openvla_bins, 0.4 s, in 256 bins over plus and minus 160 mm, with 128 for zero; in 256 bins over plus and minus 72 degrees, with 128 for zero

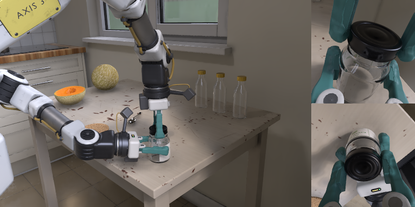R 7 67 732, 4 95 31, 11 30 -95, 49. L 13 112 747, 97 3 22, 20 29 -93, 62. Camera 384, -4 -95 -31

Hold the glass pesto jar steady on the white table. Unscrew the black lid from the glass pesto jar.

128 123 126 128 119 125 141 128 128 128 128 128 128 188
